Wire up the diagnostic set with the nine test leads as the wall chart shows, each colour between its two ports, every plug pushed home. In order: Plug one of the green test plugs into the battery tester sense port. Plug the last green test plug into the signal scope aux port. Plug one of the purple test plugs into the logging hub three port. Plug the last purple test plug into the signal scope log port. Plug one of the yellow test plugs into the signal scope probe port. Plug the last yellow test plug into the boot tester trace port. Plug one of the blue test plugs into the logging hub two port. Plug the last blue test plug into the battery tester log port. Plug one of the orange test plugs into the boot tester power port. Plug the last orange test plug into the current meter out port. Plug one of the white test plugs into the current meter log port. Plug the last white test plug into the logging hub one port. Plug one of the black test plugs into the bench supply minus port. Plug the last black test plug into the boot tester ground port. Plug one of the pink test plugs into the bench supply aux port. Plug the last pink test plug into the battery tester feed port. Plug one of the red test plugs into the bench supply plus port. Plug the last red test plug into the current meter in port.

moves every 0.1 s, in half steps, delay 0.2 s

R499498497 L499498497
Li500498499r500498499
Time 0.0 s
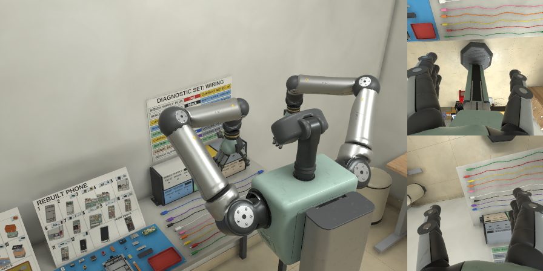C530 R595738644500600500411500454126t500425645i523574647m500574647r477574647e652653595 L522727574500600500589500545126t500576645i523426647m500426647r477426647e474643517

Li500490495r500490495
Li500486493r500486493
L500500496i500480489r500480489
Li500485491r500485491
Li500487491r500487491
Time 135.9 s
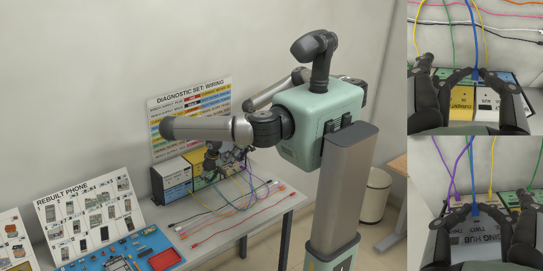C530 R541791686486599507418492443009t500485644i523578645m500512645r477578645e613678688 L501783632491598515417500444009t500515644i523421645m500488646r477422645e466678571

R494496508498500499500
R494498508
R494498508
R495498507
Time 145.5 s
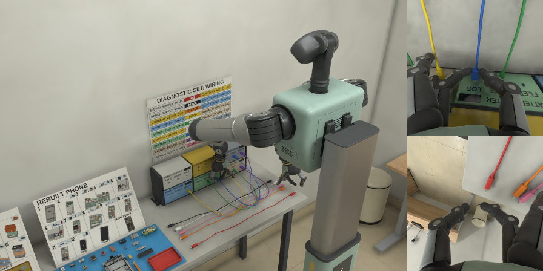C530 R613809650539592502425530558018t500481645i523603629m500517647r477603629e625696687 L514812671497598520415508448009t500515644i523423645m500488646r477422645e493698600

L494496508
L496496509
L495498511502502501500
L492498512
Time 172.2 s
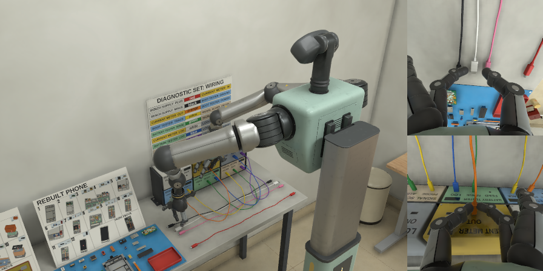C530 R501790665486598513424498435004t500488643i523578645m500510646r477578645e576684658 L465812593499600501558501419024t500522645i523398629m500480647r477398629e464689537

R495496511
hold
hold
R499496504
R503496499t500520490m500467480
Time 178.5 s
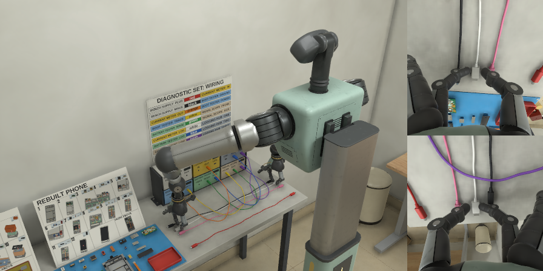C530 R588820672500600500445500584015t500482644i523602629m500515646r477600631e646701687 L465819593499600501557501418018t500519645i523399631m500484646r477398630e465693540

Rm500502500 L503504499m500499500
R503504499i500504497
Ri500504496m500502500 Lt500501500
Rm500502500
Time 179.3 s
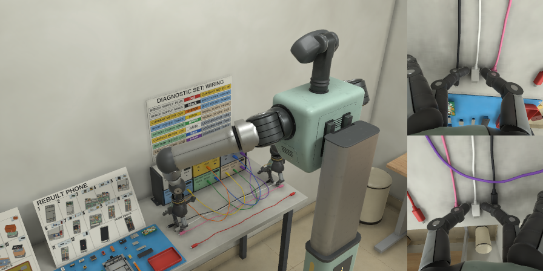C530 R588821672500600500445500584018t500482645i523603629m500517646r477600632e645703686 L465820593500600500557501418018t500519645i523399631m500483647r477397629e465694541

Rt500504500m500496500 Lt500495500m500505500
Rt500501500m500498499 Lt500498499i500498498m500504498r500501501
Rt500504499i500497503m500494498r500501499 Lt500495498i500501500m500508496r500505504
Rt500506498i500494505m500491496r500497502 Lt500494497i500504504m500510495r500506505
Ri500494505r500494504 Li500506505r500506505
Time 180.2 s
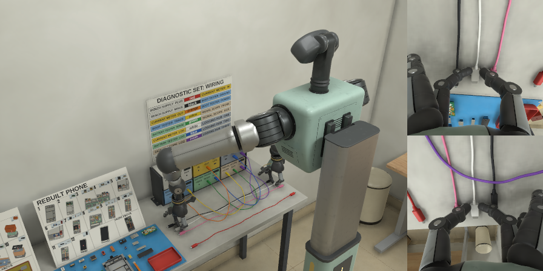C530 R588821672500600500445500584011t500483644i523596635m500513646r477589640e645703686 L465820593500600501557501418011t500517644i523407637m500488646r477405635e465694541

hold
Ri500497502r500503498 Li500507504r500506504
R502502501i500495503 L502500501i500506503r500507504
R500494500 L503492502
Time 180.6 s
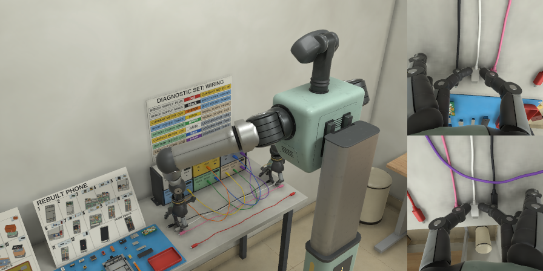C530 R588821672500600500445500584011t500483644i523590639m500513646r477585643e645703686 L465820593500600501557501418011t500517644i523414641m500488646r477412640e465694541

R498484499 L504482501i500504502r500503501
R497474498 L507472497i500504502r500502501
R494472498t500506498i500498501e494482508 L509470494r500503501
R483480508 L516478480500502500500
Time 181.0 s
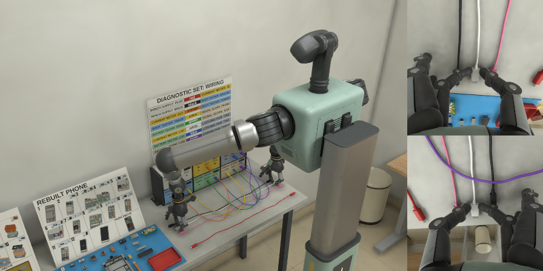C530 R587820672500600500445500584011t500484645i523585642m500513646r477585642e645702686 L465819594500600501557501418011t500517644i523419644m500488646r477419644e465693540

R470490516 L519488465
R468496519i500498501 L518498464500502500500e498490482
R477500516500498500500 L515500471
R489500509 L510498485498502499500
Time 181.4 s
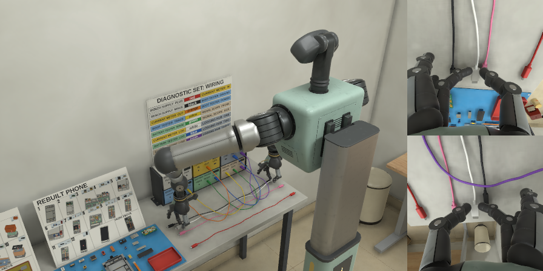C530 R582816674500600500445499584011t500484644i523584643m500513646r477585642e641700687 L468814588499600501557501418011t500517644i523422645m500488646r477422645e464689533

hold
R503500499
hold
L501500498
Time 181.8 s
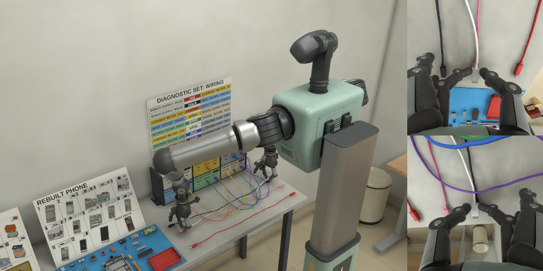C530 R580816676500600500445500583011t500484644i523582643m500513646r477585642e639700687 L470814586500600500556500417011t500517644i523422645m500488646r477422645e464689533

R502506504494494501500t500505498i500499500m500494498r500504497 L498506499499502497500i500499499m500506498r500499500
R503512507492490502500r500505497 L498512499498502496500t500495498i500498499r500498499
R502512504494494501500i500500499m500495499 L498512499498502496500i500496498m500505499r500497499
R502510501498498499500i500501499r500506496 L501510498497502501500i500496498r500497498
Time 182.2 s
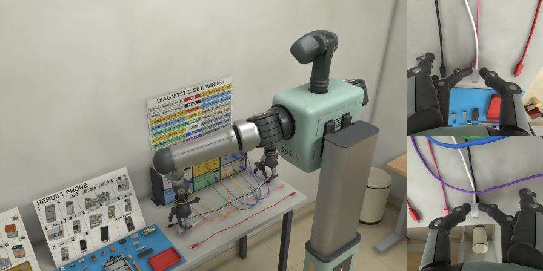C530 R580817676499600499443501582011t500484644i523582644m500513646r477585642e639700687 L469815585501600500555500417011t500517644i523422645m500488646r477422645e464689533

R499506497508500491500t500504499i500502499 L504506501495500511500i500496498r500496498
R499502497518500484500i500503499r500503498 L507502500491500523500t500496499i500496498
R499504497523500480500i500503499r500503498 L507502500489500527500r500497498
R499504497523500480500i500502499 L504502501489500527500
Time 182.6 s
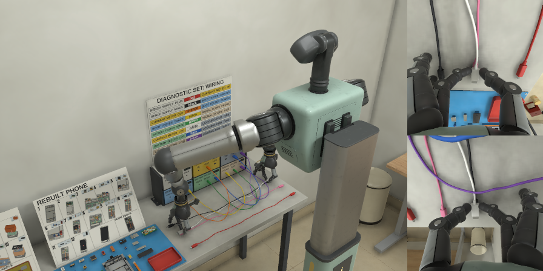C530 R580819677502600499441502581012t500484644i523582643m500514646r477590640e636701686 L469818586499600497554498416012t500516644i523418643m500487647r477418643e464691536

R499502497515500486500 L504502501493500517500i500498499r500498499
R501502498506500495500i500501499r500501499
hold
hold
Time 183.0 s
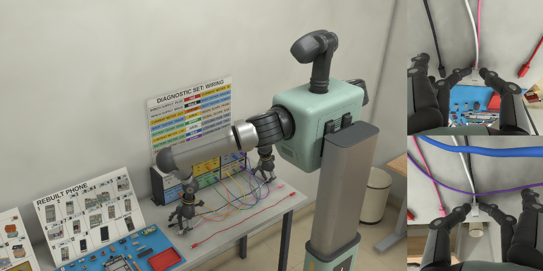C530 R579819676516598513441499581012t500484644i523585642m500514646r477592638e624704683 L469818586481598491554502416012t500516644i523415642m500487647r477415641e465694542

Rt500506498i500502499m500492497r500503498 Lt500494498i500498499m500509496r500498499
R502498501t500513494m500480491 L500498500t500487495m500520491
R502488501500496500500t500521490i500500501m500469483r500503498e495488504 L503488499500508500500t500479490i500500499m500532482r500501500
R502474497500492500500t500523488i500496502m500466480r500499500 L504474498500516500500t500476488i500503501m500534479r500504502
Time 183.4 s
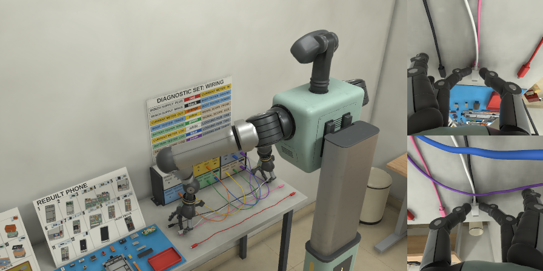C530 R579819676516598514441498581011t500484644i523586641m500513646r477591639e624704683 L469818586481598490554502416011t500516644i523414641m500487646r477414641e465694542

R511460481500484500500i500495503r500498502 L512462489498522499500i500505502r500506503
R526456462500478500500i500497501m500466480r500498502 L522456474498528499500i500505503m500533480r500506503
R542464442498474499500i500496502r500495503 L535458456500534500500i500505503
R555474426498470499500r500496502e525492510 L546466437499534497500i500504502r500504502
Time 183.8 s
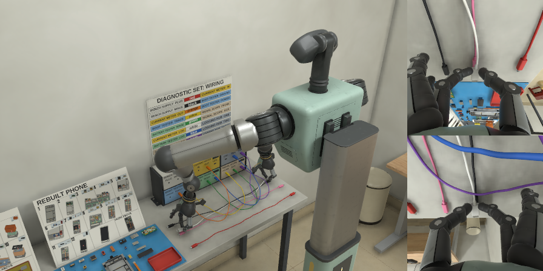C530 R580814675515598515435498576009t500486644i523584642m500513646r477591639e625700685 L470813585481598492545501411009t500515644i523416642m500489646r477416642e464691539

R558478418497468501500i500496502r500499501e522494507 L550472427498534496500t500482491m500524485
R557478420497468501500 L547472431499534497500i500502501
R554478421497468501500 L543474444499534497500t500504503i500476485m500494505r500476484
R549478424497468501500 L536474462499534497500t500502503m500497505
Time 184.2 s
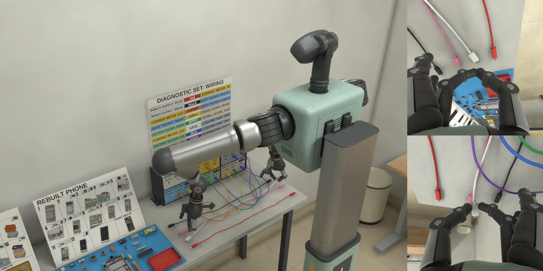C530 R590808660511598516420499560009t500486644i523580644m500513646r477584643e631698687 L479805573481598496521501402000t500509642i523421644m500498642r477421645e464685525

R528480441498468499500 L526476484499534497500t500500503
R506488470498480499500 L511486498498522499500t500497501m500501501
Lt500496500r500497498
L501500503500500500500t500497499m500505498
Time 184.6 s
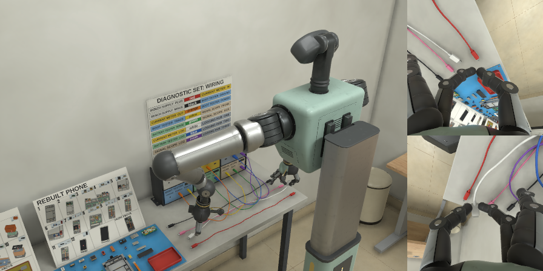C530 R599803644506598517408499539009t500486644i523579645m500513646r477587641e632700686 L486800564482598501494500400000t500511645i523400631m500494647r477400631e466680513

Lt500488494i500503502m500520490r500503503
Li500506505r500506505
Lt500494497i500506505m500510495r500507506
Lt500498498i500503502m500505497r500503503
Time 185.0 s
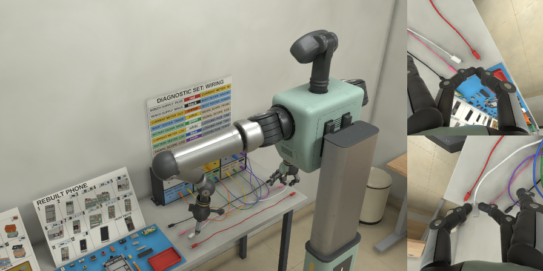C530 R598802644506598516407500536009t500486644i523579645m500513646r477587641e631700686 L486800565482598502491500400000t500509645i523398630m500496646r477397629e466680513

Lt500506499i500498498m500495499r500499499
Lt500512500i500494495m500485500r500495496
Lt500513501m500483501
Lt500510501m500487501r500496496
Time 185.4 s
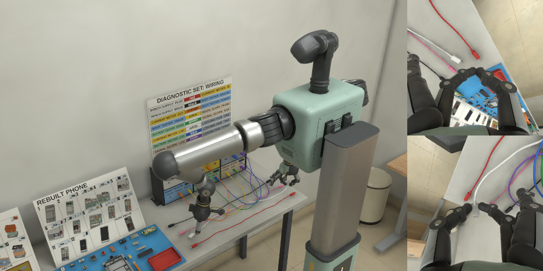C530 R599802643506598516407500536009t500486644i523579645m500513646r477587641e631700686 L486800565482598502491500400000t500510644i523403634m500495646r477402633e466680513

Lr500496496
Lt500502500
Lr500498498
Lt500499500m500501500
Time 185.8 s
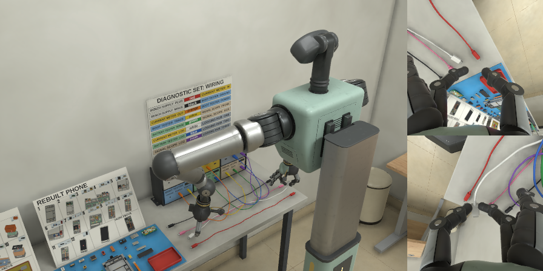C530 R598802643506598516407500536009t500486644i523579645m500513646r477587641e631700686 L486800565482598502491500400025t500522645i523398629m500480647r477402633e466680513

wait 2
Lr500497498
hold
L501482503500494500500r500496496
L499462509501486498500r500497497
Ri500499500m500465479 L497450515503478495500
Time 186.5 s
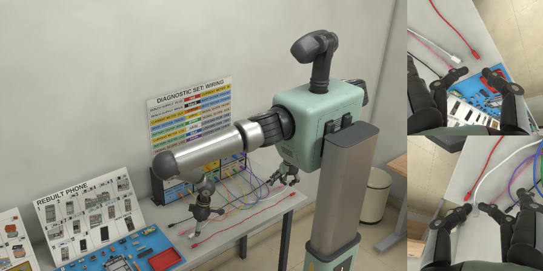C530 R598802643506598516407500536009t500486644i523579645m500513646r477587641e631700686 L486798565482598501493500400023t500521645i523398629m500480646r477400632e466680513

L496446519503470495500
L496456519502466494500
L494470520502464494500
L494484520502464494500
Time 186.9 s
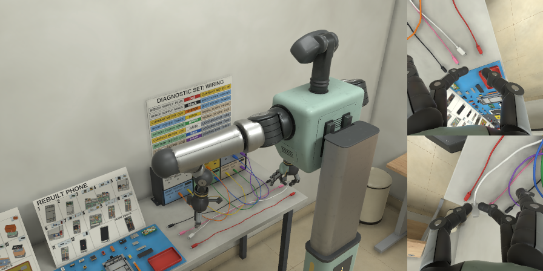C530 R599802643506598516407500536009t500486644i523578645m500513646r477587641e631700686 L485788569486599500514502401023t500521645i523398629m500480646r477398629e466677512

L495492521502464494500
L496496519503466495500
L496500519505466493500
L495510518503464492500
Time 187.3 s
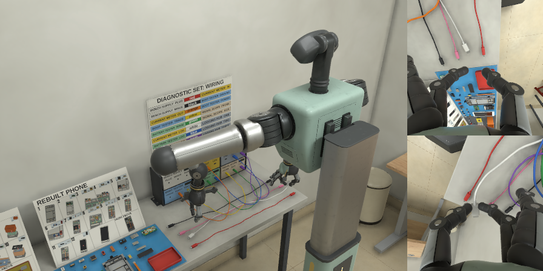C530 R598802643506598516407500536009t500486644i523578645m500513646r477587641e631700686 L483786573490600499538503407023t500521645i523398629m500480646r477398629e465676514

L494520520503466495500
L493542522503468495500
L495564518503468495500e495524535
L495576514502474497500e495526540
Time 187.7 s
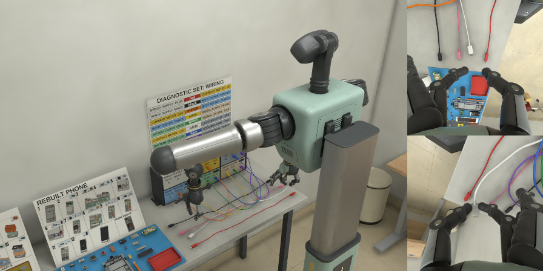C530 R598802643506598516407500536009t500486644i523578645m500513646r477587641e631700686 L482790577495600500560503420023t500521645i523398629m500480646r477398629e465678517

L495576511501484498500
L500564507501490498500
L501550506503492499500
L501530503
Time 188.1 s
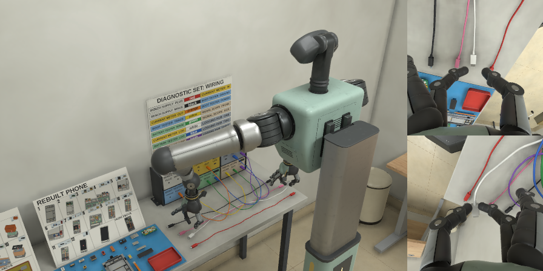C530 R598802643506598516407500536009t500486644i523578645m500513646r477587641e631700686 L480808581499600500574501433023t500521645i523398629m500480646r477398629e464686527

hold
hold
hold
L503498499
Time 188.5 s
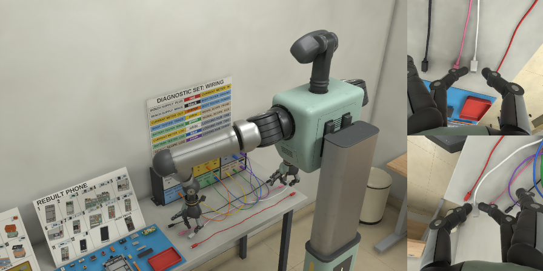C530 R599802643506598516407500536009t500486644i523578645m500513646r477587641e631700686 L480812581499600501575501434023t500521645i523398629m500480646r477398629e464688528

L503502499
L502512501
L502520504
L501522506
L501520503
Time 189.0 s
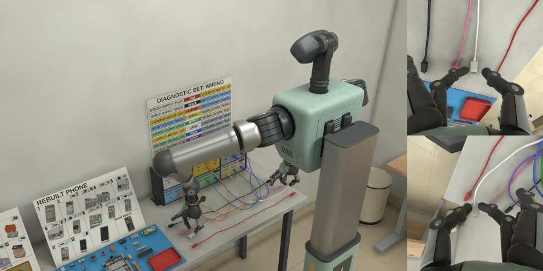C530 R598802643506598516407500536009t500486644i523578645m500513646r477587641e631700686 L480813581499600501575501434023t500521645i523398629m500480646r477398629e464689529

L503518499
L503516499
L501512498
L503508499
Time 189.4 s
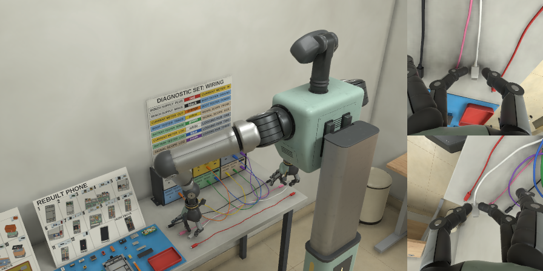C530 R598802643506598516407500536009t500486644i523578645m500513646r477587641e631700686 L480818582499600501575501434023t500521645i523398629m500480646r477398629e465692531

L503504499
hold
hold
Lt500499500m500502500
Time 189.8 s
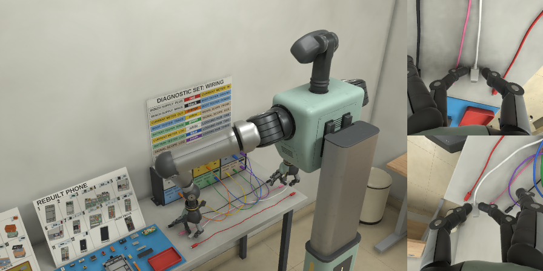C530 R599802643506598516407500536009t500486644i523578645m500513646r477587641e631700686 L480820582499600501575501434023t500521644i523398629m500480646r477398629e465693532

Lt500496500m500505500
hold
Lm500505500
Lt500496500m500505500
Rt500521490m500465478 Lm500505500
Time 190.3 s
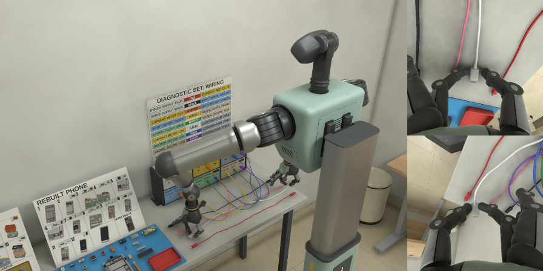C530 R599802643506598516407500536009t500486644i523578645m500513646r477587641e631700686 L480820582499600500575501434017t500519644i523398629m500484647r477398629e465693532

Lt500496501m500502500
Lt500499499i500501501m500504498
Lt500495498i500505504m500509496r500505504
Li500506505m500510496r500506505
Lt500494498i500506505r500506505
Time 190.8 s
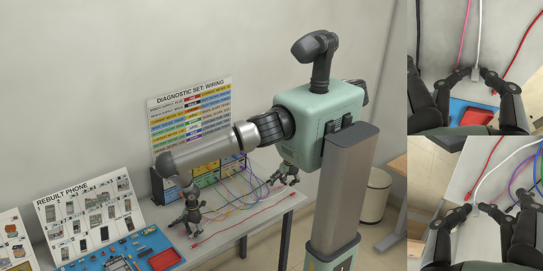C530 R599802643506598516407500536009t500486644i523578645m500513646r477587641e631700686 L480820582499600500575501434012t500517644i523399630m500487646r477399630e465693532

Li500506505r500506505
L500502500i500506505m500508497r500507505
Li500507505r500507505
Li500506504r500507504
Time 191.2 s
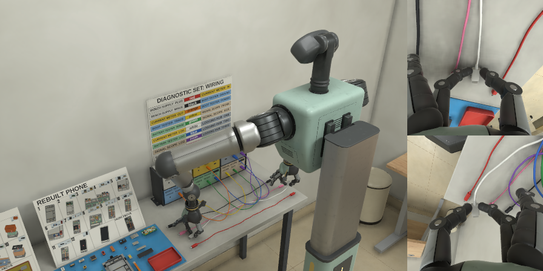C530 R599802643506598516407500536009t500486644i523578645m500513646r477587641e631700686 L480820582499600500575501434011t500517644i523405636m500488646r477405635e465693532

Lr500507504
Li500504502r500507504
R499494497 L500500500502504501500i500504502r500507504
R490478493e471478504 L502490501500512500500i500504502r500507504
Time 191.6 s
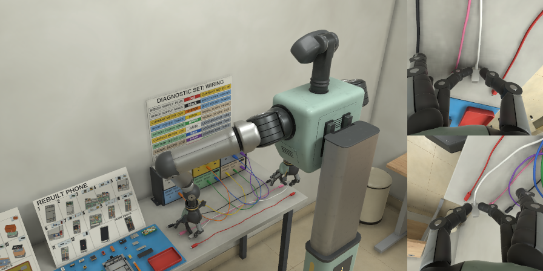C530 R599802643506598516407500536009t500486644i523578645m500513646r477587641e631700686 L480820582499600500575501434011t500517644i523412640m500488646r477414641e465693532

R484468492e453464505 L504480501500522500500i500505502
R492478494 L506472499500528500500
L507470490500528500500i500505502
L513480467499522502500
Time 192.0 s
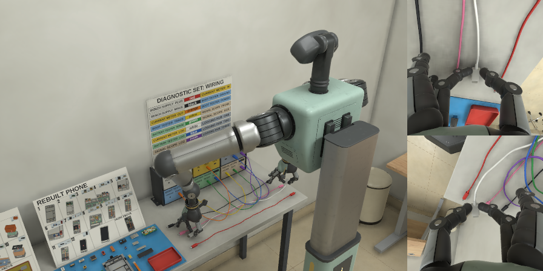C530 R596798642506598516407500536009t500486644i523578645m500513646r477588641e626696687 L480818582500600501566501425011t500517644i523418643m500488646r477421645e465692532

L513490449499516502500
L513498439500510500500e503482461
L510500439500506500500
L508500452500504500500
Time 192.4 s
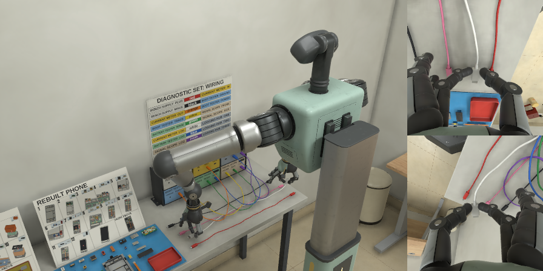C530 R596798642506598516407500536009t500486644i523578645m500513646r477588641e625695687 L482814574499600500554501416011t500517644i523421644m500488646r477421645e465688526

L508500464
L507498483500502500500
L505498496
hold
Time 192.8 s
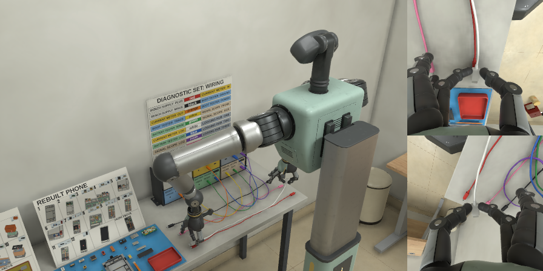C530 R596798642506598516407500536009t500486644i523578645m500513646r477588641e625695687 L483815565499600500552501415011t500517644i523421644m500488646r477421645e466685518

hold
R501498498
hold
L501500498i500501501m500506498
L497506501t500495498i500500501r500499499
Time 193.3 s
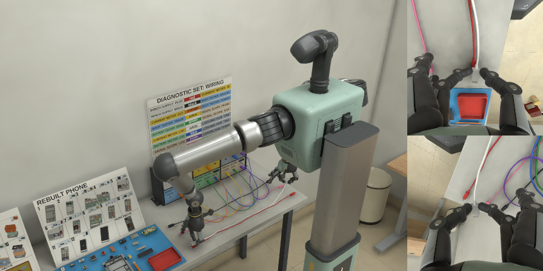C530 R596798642506598516407500536009t500486644i523578645m500513646r477588641e625695687 L484815565499600500552501414011t500517644i523421644m500488646r477421645e466685518

L496512502499500497500t500496499i500498499r500498499
L499512502i500497498m500505499r500497498
L501508498498500503500i500497498r500496498
L506504499494500513500i500496498m500505498r500496498
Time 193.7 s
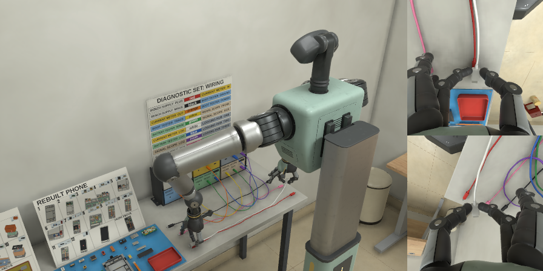C530 R596798642506598516407500536009t500486644i523578645m500513646r477588641e625695687 L483817565500600500552500414012t500517644i523420645m500488646r477420645e466686519

L507502500490500522500
L507504500488500525500i500497499r500497499
L506504502489500524500i500498499r500498499
L504502501493500514500
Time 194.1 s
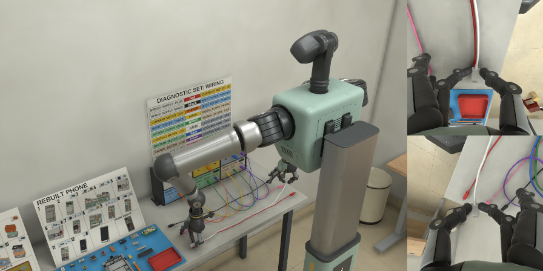C530 R596798642506598516407500536009t500486644i523578645m500513646r477588641e625695687 L483818565492600496552501414012t500517644i523417643m500487646r477417643e466689523

Li500499499r500499499
hold
hold
hold
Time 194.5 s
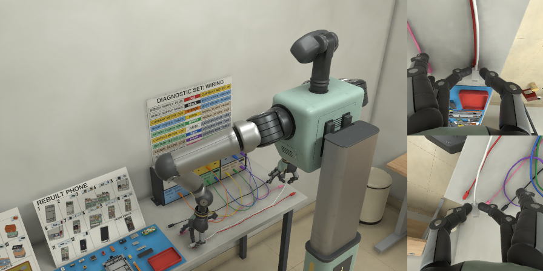C530 R596798642506598516407500536009t500486644i523578645m500513646r477588641e625695687 L483818565481598491552502414012t500517644i523415642m500487646r477415642e466692528

hold
hold
hold
hold
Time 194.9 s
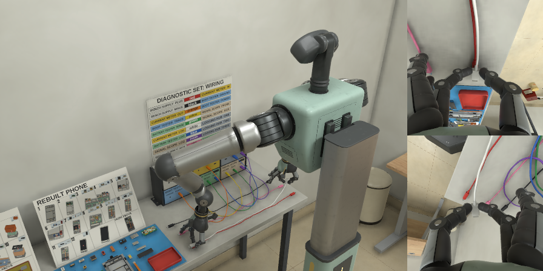C530 R596798642506598516407500536009t500486644i523578645m500513646r477588641e625695687 L483818565481598491552502414010t500516644i523414641m500488646r477414641e466693528

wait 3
Lt500497499m500503500
hold
Rm500464477
Lt500497499m500504499
hold
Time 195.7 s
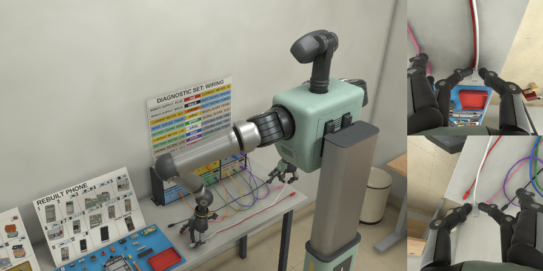C530 R596798642506598516407500536009t500486644i523578645m500513646r477588641e625695687 L483818565481598491552502414007t500515644i523414641m500490646r477414641e466693528

hold
R485496504502492501500e480484501 Lt500491497i500498499m500513495r500498499
R466492508502482501500e460466502 L503496499t500483493i500499499m500525487r500499499
R449486511499474502500e463462501 L503488499500508500500t500477489i500502501m500534479r500502501
R437484515499470502500 L502476501500518500500t500478488i500505503m500535478r500505503
